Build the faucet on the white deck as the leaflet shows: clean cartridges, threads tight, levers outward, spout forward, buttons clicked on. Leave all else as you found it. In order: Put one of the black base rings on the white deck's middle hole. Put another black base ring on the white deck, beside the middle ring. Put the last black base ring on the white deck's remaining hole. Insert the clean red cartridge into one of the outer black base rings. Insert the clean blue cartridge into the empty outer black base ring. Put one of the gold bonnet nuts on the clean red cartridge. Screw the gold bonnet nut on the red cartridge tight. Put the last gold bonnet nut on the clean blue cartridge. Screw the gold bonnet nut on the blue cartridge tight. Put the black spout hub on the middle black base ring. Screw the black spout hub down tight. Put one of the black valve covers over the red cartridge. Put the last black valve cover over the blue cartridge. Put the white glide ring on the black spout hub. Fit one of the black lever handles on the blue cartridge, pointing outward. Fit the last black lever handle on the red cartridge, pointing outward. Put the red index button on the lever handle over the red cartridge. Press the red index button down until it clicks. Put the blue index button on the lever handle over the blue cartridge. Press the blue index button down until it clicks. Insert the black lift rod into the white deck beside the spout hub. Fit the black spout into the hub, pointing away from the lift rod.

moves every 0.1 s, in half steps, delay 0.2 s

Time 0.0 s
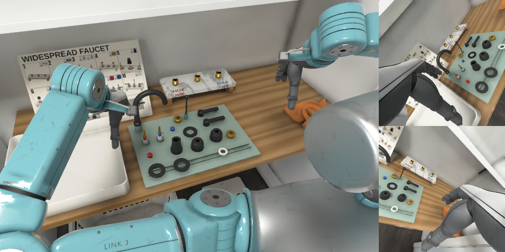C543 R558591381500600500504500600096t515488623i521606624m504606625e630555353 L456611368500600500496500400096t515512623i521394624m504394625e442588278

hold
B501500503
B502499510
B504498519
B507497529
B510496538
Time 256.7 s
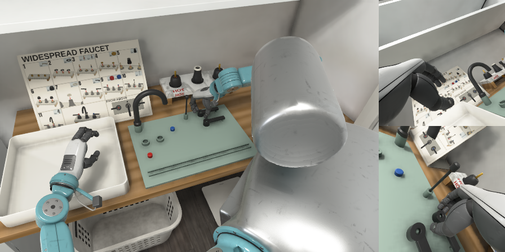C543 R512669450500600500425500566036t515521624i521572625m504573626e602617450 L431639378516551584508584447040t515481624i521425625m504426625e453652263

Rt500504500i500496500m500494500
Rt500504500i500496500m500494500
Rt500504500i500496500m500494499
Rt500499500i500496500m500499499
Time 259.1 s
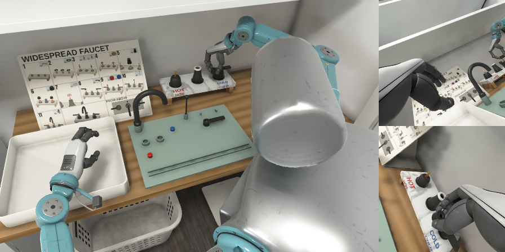C543 R526638486500600499426500567018t515529624i522562625m504562626e611609447 L431639378516551584508584447040t515481624i521425625m504426625e453652263

R523498558
R514504537501502501500
R507506518
Rt503519494i499491497m500491496
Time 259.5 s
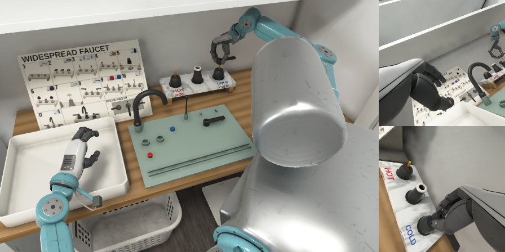C543 R532637501500600500426500568018t515529624i522562625m504562626e609609448 L431639378516552584508584447040t515481624i521425625m504426625e453652263

Rt503518494
hold
hold
R500500500500502497500
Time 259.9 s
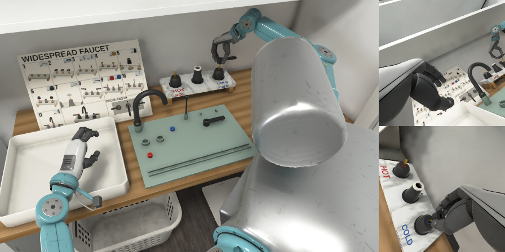C543 R533637503500600500427500568019t516529624i522562625m504562626e609609448 L431639378516552584508584447040t515481624i521425625m504426625e453652263

R500500500501504496500e500492500
R499500501501506496500
R500500500501506496500
R499504499501506496500
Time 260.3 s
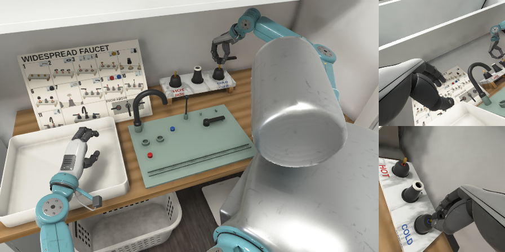C543 R533638503502600501428501570019t516529624i522562625m504562626e609608448 L431639378516552584508584447040t515481624i521425625m504426625e453652263

R497502500503504497500
R499506501501504499500
R500512500
R500522500
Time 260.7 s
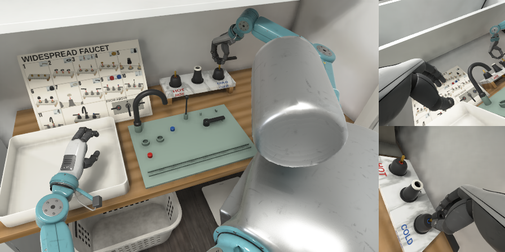C543 R533638503504600502431501572019t516529624i522562625m504562626e608608449 L431639378516551584508584447040t515481624i521425625m504426625e453652263

R500526500
R500530500
R500528500
R500518500
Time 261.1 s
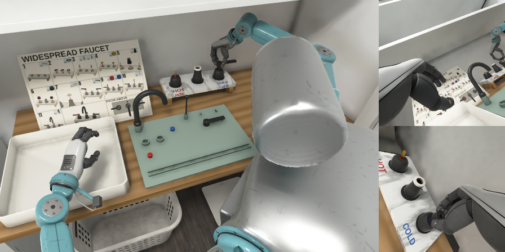C543 R533643503504600502432502573019t516528624i522562625m504562625e609609448 L431639378516551584508584447040t515481624i521425625m504426625e453652263

hold
R500500500
hold
Rt501514496i499493498m501493497
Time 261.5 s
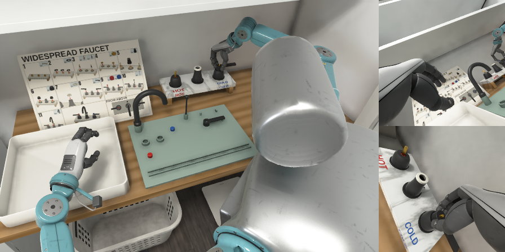C543 R533646503504600502432501573019t516529624i522562625m504562625e609609448 L431639378516551584508584447040t515481624i521425625m504426625e453652263

Rt500505499i500498499m500498499
Rt500499500i500501500m500501500
Rt500499500i500501500m500501500
R500496500t500499500i500502500m500502500
